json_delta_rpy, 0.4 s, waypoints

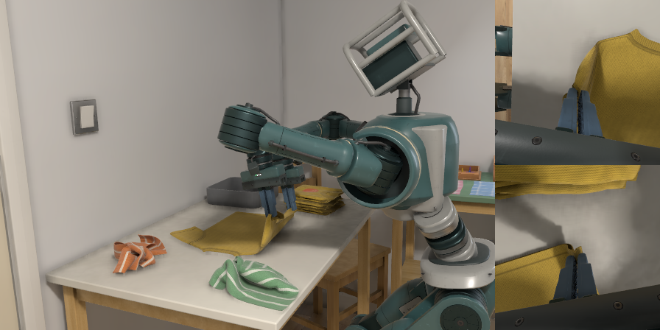R 374 -88 825, -19 0 -98, -98 0 19, 3. L 340 145 875, -20 1 -98, 98 1 -20, 4. Base. Camera -171 1264 1237, 45 -87 -19, -89 -45 -4

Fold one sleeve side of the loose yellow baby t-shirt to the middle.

{"right": {"position": {"x": 13.9, "y": 0.6, "z": 4.3}, "rotation": {"roll": -0.3, "pitch": 6.3, "yaw": 0.0}, "grip": 0.00}, "left": {"position": {"x": 41.5, "y": 1.1, "z": 10.1}, "rotation": {"roll": -0.1, "pitch": 5.9, "yaw": 0.0}, "grip": 0.06}, "base": {"forward": -0.1, "left": 0.0, "turn_left": 0.0}}
